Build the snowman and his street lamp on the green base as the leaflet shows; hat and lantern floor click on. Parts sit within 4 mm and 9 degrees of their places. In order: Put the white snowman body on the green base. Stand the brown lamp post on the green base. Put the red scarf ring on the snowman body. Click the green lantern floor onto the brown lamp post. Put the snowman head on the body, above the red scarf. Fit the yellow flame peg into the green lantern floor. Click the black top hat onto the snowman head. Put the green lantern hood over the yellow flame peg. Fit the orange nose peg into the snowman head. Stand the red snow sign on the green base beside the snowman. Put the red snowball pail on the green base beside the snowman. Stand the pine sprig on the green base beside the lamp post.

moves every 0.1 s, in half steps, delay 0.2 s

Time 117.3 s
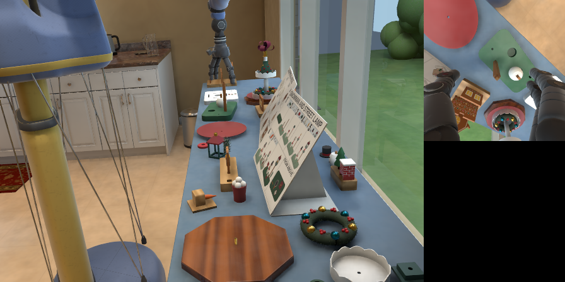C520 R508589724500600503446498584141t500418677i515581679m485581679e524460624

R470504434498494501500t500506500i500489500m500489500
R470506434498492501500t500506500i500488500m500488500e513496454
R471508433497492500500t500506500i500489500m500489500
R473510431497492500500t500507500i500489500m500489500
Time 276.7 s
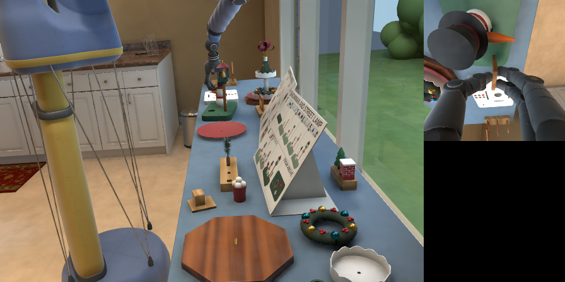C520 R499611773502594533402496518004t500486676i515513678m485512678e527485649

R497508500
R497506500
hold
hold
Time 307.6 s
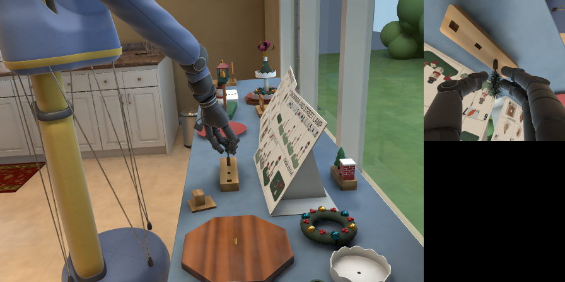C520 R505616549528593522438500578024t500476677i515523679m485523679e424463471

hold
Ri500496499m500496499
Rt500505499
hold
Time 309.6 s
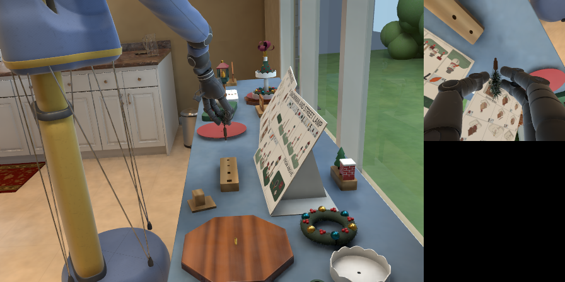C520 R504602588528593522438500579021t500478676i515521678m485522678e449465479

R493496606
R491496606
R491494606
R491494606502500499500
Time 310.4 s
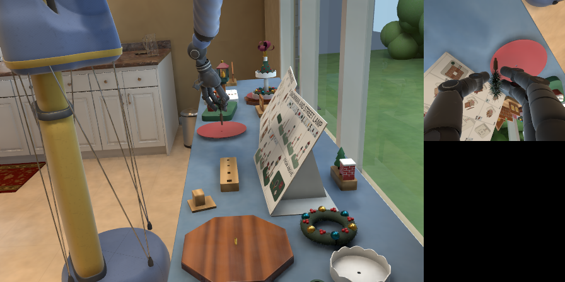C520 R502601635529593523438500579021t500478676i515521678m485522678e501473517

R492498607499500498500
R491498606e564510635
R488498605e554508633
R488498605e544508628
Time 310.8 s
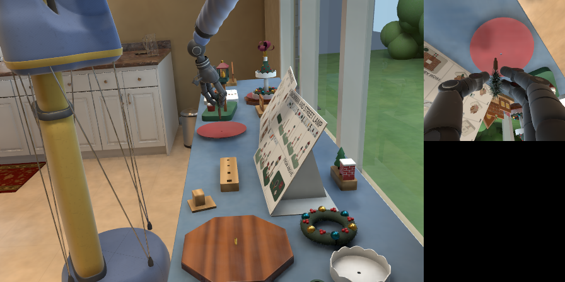C520 R500601659529593523438499578021t500478676i515521678m485522678e519479546

R488498605e534510626
R489498604e525508621
R489500604e518508616
R491502606e511508614
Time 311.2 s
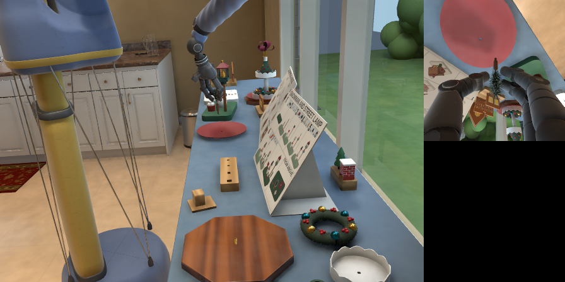C520 R498601682529593523438500578021t500478676i515521678m485522678e530481577

R495504602e504512602
R498506596e501514587
R506512571502500499500e497514555
R514514544
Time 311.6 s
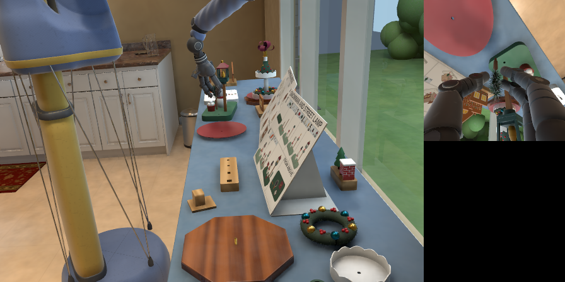C520 R497602703528593523438500578021t500478676i515521678m485522678e533483604

R510508518
R503500503
R498496501
hold
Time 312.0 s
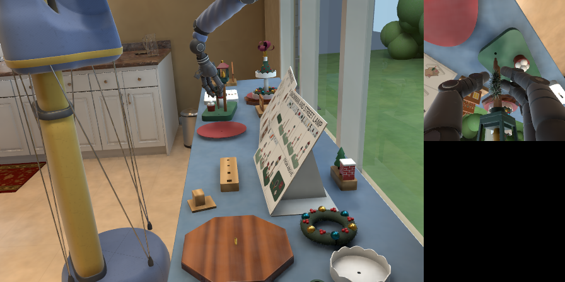C520 R499605716529593523438500579021t500479676i515521678m485522678e533485613

hold
hold
R497498500
R496498498
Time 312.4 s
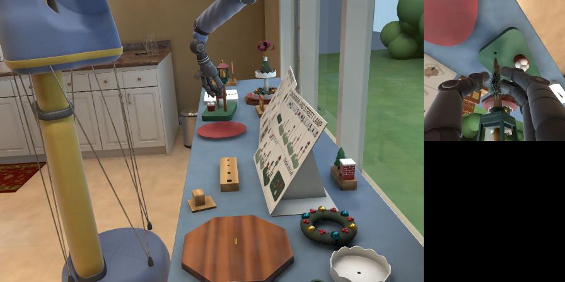C520 R500605717529593523438500578021t500479676i515521678m485522678e533485613

hold
hold
hold
R498504501498498504500
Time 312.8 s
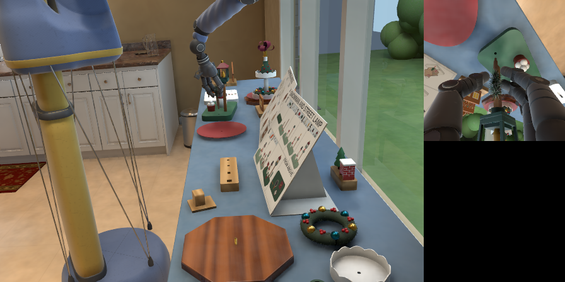C520 R500606716529593523438499579021t500479676i515521678m485522678e533485613

R500514500498498507500m500495499
R500520497
R499520498
R496514501m500496499
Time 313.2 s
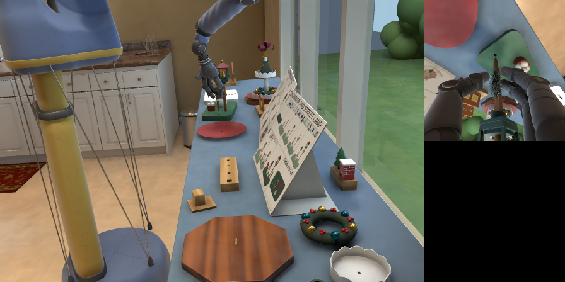C520 R500608716526594523437498578021t500478676i515521678m485522678e533486611

R496508501t500503499i500498500m500497499
R496504501
R496502501
R497502500
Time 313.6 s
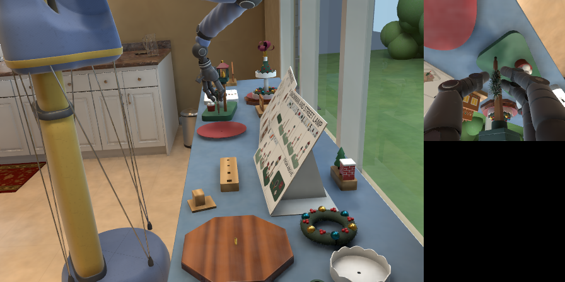C520 R500611716526594523437498578021t500478676i515521678m485522678e532489611

R498504501
R498506501
R496508501
Rt500504499i500497499m500496499
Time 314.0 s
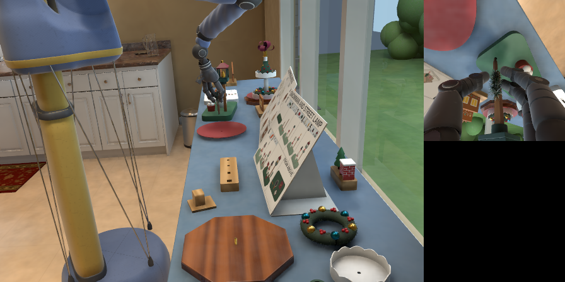C520 R500612716526594523437498578021t500479676i515521678m485522678e532490611

Ri500496499
hold
R497498500t500505499m500496499
R497496500
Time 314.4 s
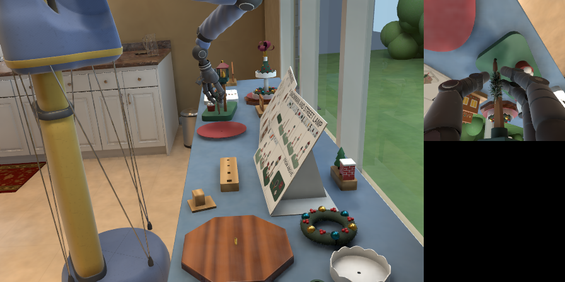C520 R500614716526594523437498578020t500479676i515521678m485521678e532491611

R497484500500500503500
R497470500501500504500e504476489
R497464500501500504500e505474485
R497466500501500504500
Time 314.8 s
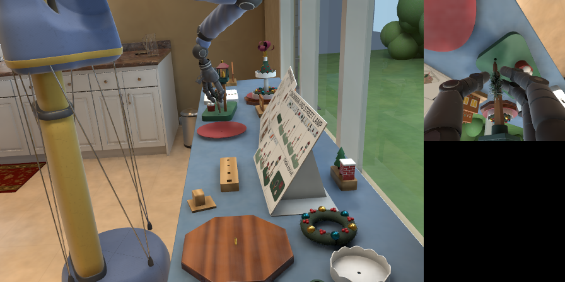C520 R500612716525594523437498578019t500479676i515521678m485521678e532490610

R496480501
hold
R498498501
hold
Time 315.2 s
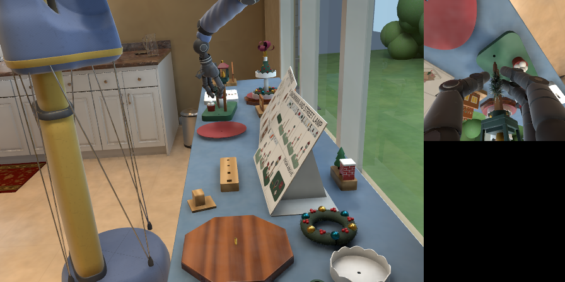C520 R499606716522595524437495578019t500479676i515521678m485520678e533486608

R497498500498500501500
R497506500492500507500
R500514500489500512500
R498520501
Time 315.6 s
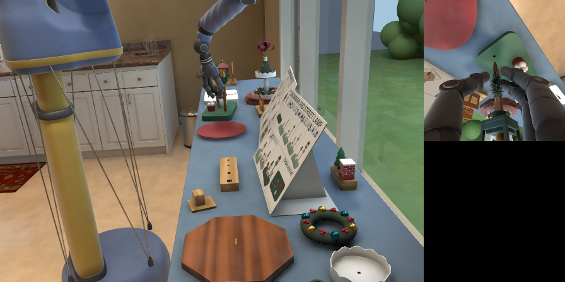C520 R500607716522595523437495578019t500479676i515521678m485520678e533486608

R497522500497500503500
R497516500
R497508500
R496506501
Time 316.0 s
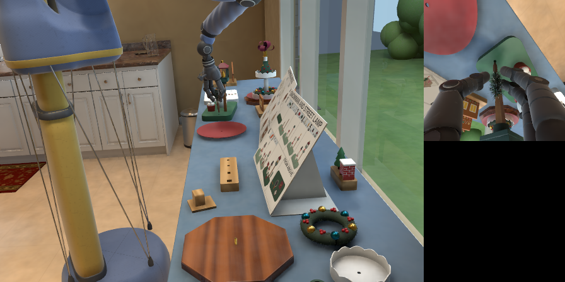C520 R500612715516597518438496578019t500479676i515521678m485520678e533487610

R496504501
R497502503
R498504501
R497506500
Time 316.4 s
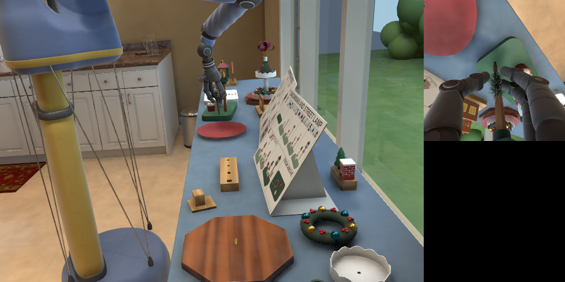C520 R500613715516597518438496578019t500479676i515521678m485520678e532489610

R497508500
hold
hold
hold
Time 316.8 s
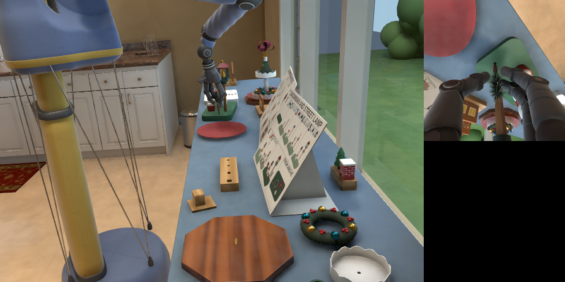C520 R500615715516597518438496578019t500480676i515521678m485520678e532490610

R498482501e503484500
R498468501496500501500
R498462501494500502500
R497468503494500502500
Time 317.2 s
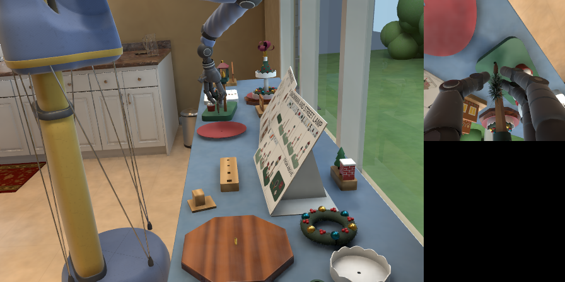C520 R500613715516597518438496578018t500480676i515521678m485520678e532489611

R498480501
hold
R498498501499500498500t500504498i500496498
hold
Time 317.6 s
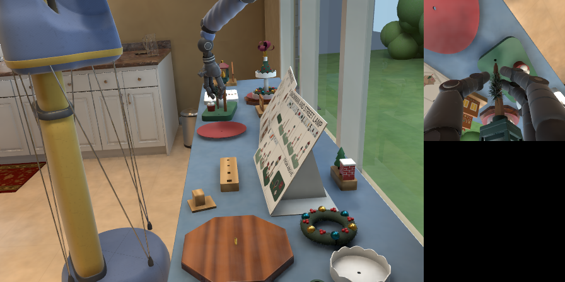C520 R500608716515598515438497578018t500480676i515521678m485520678e533484613

hold
R497506500
R498516501
R498522501
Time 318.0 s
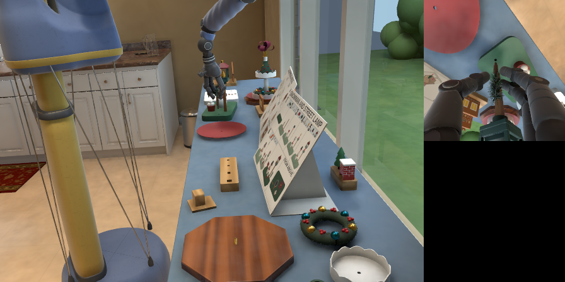C520 R500608716515598515438498578018t500479676i515520677m485520678e533484614

R498522501
R497516500
R497508500
R497504500
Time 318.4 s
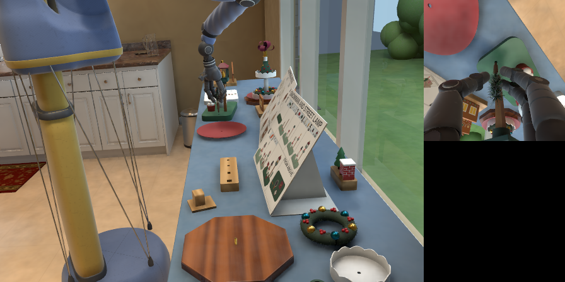C520 R500613716516598514438498578018t500479676i515520677m485520678e533487614

R496502501
R496502501
R498504501
R498506501
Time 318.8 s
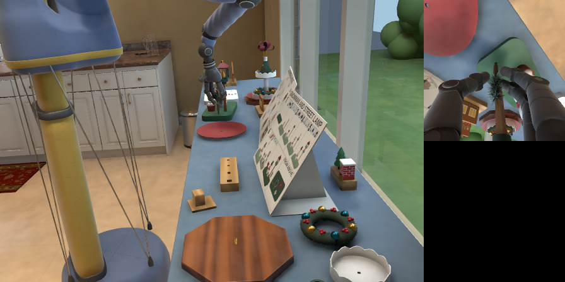C520 R500615716516598515438498578018t500479676i515520677m485520678e532489614

R497506500
R497504500t500502499i500499500m500498500
Rt500502500
hold
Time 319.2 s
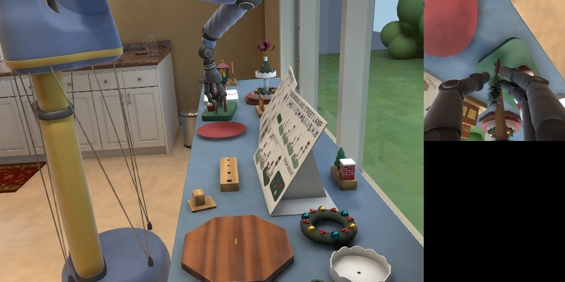C520 R500616716516598515438498578017t500480676i515519677m485520678e532490614

Rt500501500i500499500
Rt500501501i500499501m500497500
R498504501t500502501i500498501
R498510501i500497501m500496501
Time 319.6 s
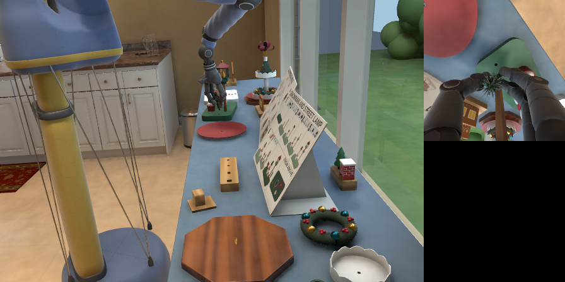C520 R500617716516598515438498578014t500482675i515518677m485518677e532490614

R496512501t500504500i500496500m500496500
R496510501t500504500i500495500m500496500
Rt500504500i500495500m500495500
Rt500504500i500495500m500496500
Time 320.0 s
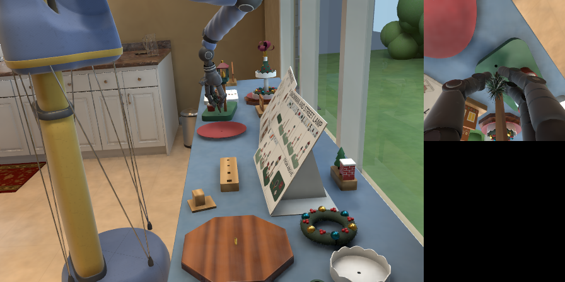C520 R500619716516598515438498578008t500485676i515516678m485514678e532492614

R497498500t500504500i500495500m500495500
Rt500502500i500495500m500496500
Rt500501499i500498499m500499499
Rt500504498i500497498m500498499
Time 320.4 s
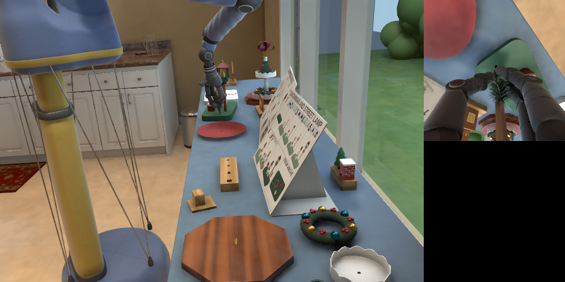C520 R500620716516598515438498578000t500488677i515511679m485510678e532492614

R497490503t500506497i500496497m500498498e503490497
R496476501500500497500i500496498m500497499e504482499
R496466501e504480499
R494466502500500494500
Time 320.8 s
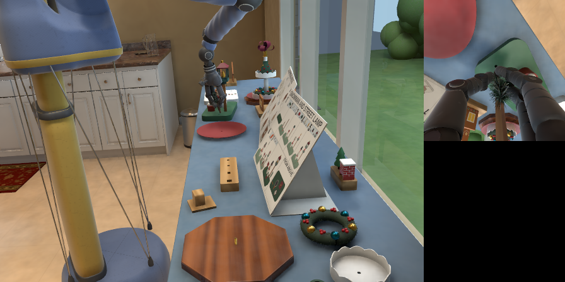C520 R500619716516598515438498578000t500489676i515510678m485509678e532491614

R495474504t500504499i500496499
R496488501
hold
hold
